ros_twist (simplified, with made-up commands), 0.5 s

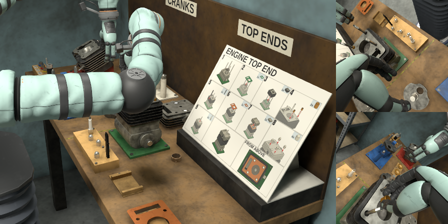R 502 69 1031, -1 0 -100, 0 100 0, 4, tips 13 32 104, 20 49 105, 5 48 105. L 517 305 1032, -2 44 -90, 2 90 44, 48, tips 13 -9 105, 20 -70 105, 5 -70 105. Base. Camera 71 -991 1477, 42 79 -44, 89 -46 2

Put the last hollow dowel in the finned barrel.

right_twist: {linear: {x: 0.021, y: -0.006, z: -0.015}, angular: {x: 0.00, y: 0.00, z: 0.00}}
right_gripper: {position: 0.000}
right_thumb: {thumb_x: 0.000, thumb_y: 0.000, thumb_z: 0.000}
right_index: {index_x: 0.000, index_y: 0.000, index_z: 0.000}
right_middle: {middle_x: 0.000, middle_y: 0.000, middle_z: 0.000}
left_twist: {linear: {x: 0.001, y: 0.000, z: 0.000}, angular: {x: 0.00, y: 0.00, z: 0.00}}
left_gripper: {position: 0.048}
left_thumb: {thumb_x: 0.000, thumb_y: 0.000, thumb_z: 0.000}
left_index: {index_x: 0.000, index_y: 0.000, index_z: 0.000}
left_middle: {middle_x: 0.000, middle_y: 0.000, middle_z: 0.000}
cmd_vel: {linear: {x: 0.000, y: 0.000}, angular: {z: 0.000}}
